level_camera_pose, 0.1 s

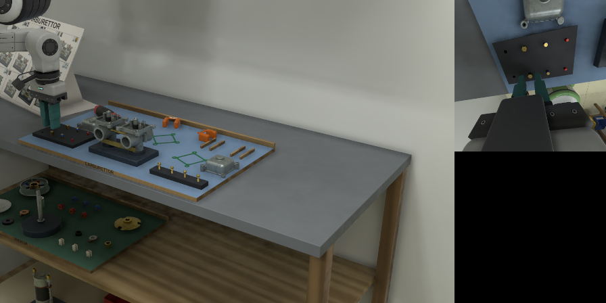R -479 645 1684, 0 100 0, 84 0 -55, 21. Base. Camera 705, 1 39 92, 100 -2 0
R380661671500600500584500445021 B500500500

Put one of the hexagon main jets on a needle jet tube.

R380663671500600500584500446021
